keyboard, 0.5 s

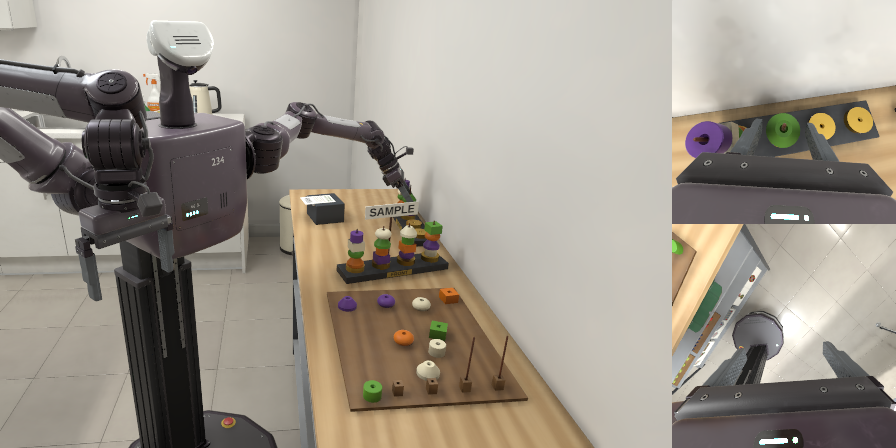R -301 384 685, 0 100 0, -62 0 -78, 110. L 285 598 1711, 57 82 -7, -12 0 -99, 62. Base. Camera 702, 1 38 92, 100 -3 0

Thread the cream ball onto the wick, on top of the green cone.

L> d4 r72 s29
